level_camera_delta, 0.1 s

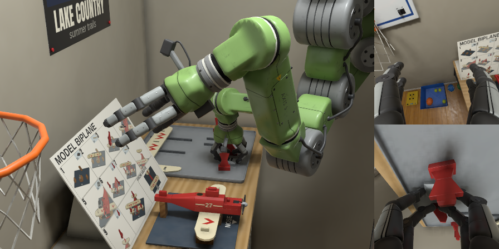R 132 688 1425, 10 91 41, -97 0 24, 38, tips 18 -28 146, 18 26 146, -18 10 142, -18 -10 142. L -92 305 761, -80 58 13, 32 24 92, 126, tips 18 74 147, 18 -74 147, -18 -74 147, -18 74 147. Base. Camera 715, -1 37 93, 100 2 0

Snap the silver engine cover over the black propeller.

R490499504500500500485t500512497i500483496m500499499r500500500 L500500500 B500500500
